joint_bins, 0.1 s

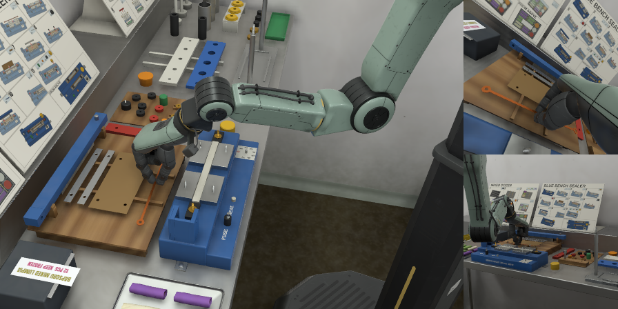R joints -66 9 98 -20 -75 33, 352 488 72, 1 0 -100, 84 55 1, 0, tips 19 48 149, 22 66 150, 8 53 77, -13 50 69. Torso joints 798. Base. Camera -379 912 855, 57 -50 -65, -63 -77 4

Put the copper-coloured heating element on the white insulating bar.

128 126 134 128 124 126 0 128 128 128 128 128 128 128 128 128 128 128 128 128 128 128 128
